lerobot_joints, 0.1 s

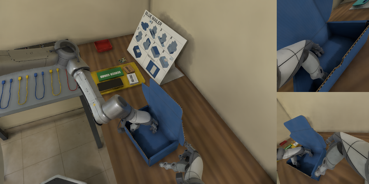R joints 37 68 -48 108 100 -25 35, 629 -215 141, -13 80 -58, 99 16 0, 75, tips 9 -10 133, 16 115 133, 7 47 81, -11 43 71. L joints 65 32 -91 103 25 -64 86, 619 -22 17, 1 0 -100, -95 31 -1, 76, tips 11 -3 133, 26 -98 135, 7 -92 134, -11 -44 70. Torso joints 713. Base. Camera 371 -407 795, 34 59 -74, 86 -50 -1
{"right_j1.pos": 36.6, "right_j2.pos": 68.0, "right_j3.pos": -47.7, "right_j4.pos": 108.4, "right_j5.pos": 99.7, "right_j6.pos": -24.9, "right_j7.pos": 35.5, "right_grip.pos": 72, "right_thumb_x.pos": 8.8, "right_thumb_y.pos": -9.8, "right_thumb_z.pos": 133.0, "right_index_x.pos": 15.7, "right_index_y.pos": 115.3, "right_index_z.pos": 133.0, "right_middle_x.pos": 6.7, "right_middle_y.pos": 46.7, "right_middle_z.pos": 80.5, "right_ring_x.pos": -10.7, "right_ring_y.pos": 43.1, "right_ring_z.pos": 71.5, "left_j1.pos": 64.7, "left_j2.pos": 32.1, "left_j3.pos": -90.6, "left_j4.pos": 103.0, "left_j5.pos": 25.2, "left_j6.pos": -63.5, "left_j7.pos": 86.3, "left_grip.pos": 73, "left_thumb_x.pos": 10.8, "left_thumb_y.pos": -2.6, "left_thumb_z.pos": 133.3, "left_index_x.pos": 25.8, "left_index_y.pos": -97.6, "left_index_z.pos": 135.2, "left_middle_x.pos": 6.6, "left_middle_y.pos": -91.6, "left_middle_z.pos": 134.2, "left_ring_x.pos": -10.8, "left_ring_y.pos": -43.8, "left_ring_z.pos": 69.6, "t1.pos": 713.0, "forward.pos": 0.0, "left.pos": 0.0, "turn_left.pos": 0.0}

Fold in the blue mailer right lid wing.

{"right_j1.pos": 35.0, "right_j2.pos": 68.5, "right_j3.pos": -52.7, "right_j4.pos": 115.0, "right_j5.pos": 73.8, "right_j6.pos": -18.0, "right_j7.pos": 61.5, "right_grip.pos": 70, "right_thumb_x.pos": 9.2, "right_thumb_y.pos": -9.9, "right_thumb_z.pos": 133.0, "right_index_x.pos": 16.4, "right_index_y.pos": 111.8, "right_index_z.pos": 134.7, "right_middle_x.pos": 6.2, "right_middle_y.pos": 46.6, "right_middle_z.pos": 80.8, "right_ring_x.pos": -11.2, "right_ring_y.pos": 43.5, "right_ring_z.pos": 72.2, "left_j1.pos": 63.4, "left_j2.pos": 31.4, "left_j3.pos": -91.2, "left_j4.pos": 101.4, "left_j5.pos": 23.5, "left_j6.pos": -62.8, "left_j7.pos": 86.9, "left_grip.pos": 70, "left_thumb_x.pos": 10.8, "left_thumb_y.pos": -6.6, "left_thumb_z.pos": 133.3, "left_index_x.pos": 25.8, "left_index_y.pos": -95.5, "left_index_z.pos": 135.1, "left_middle_x.pos": 6.6, "left_middle_y.pos": -95.7, "left_middle_z.pos": 135.2, "left_ring_x.pos": -10.8, "left_ring_y.pos": -43.8, "left_ring_z.pos": 69.7, "t1.pos": 712.2, "forward.pos": 0.0, "left.pos": 0.0, "turn_left.pos": 0.0}
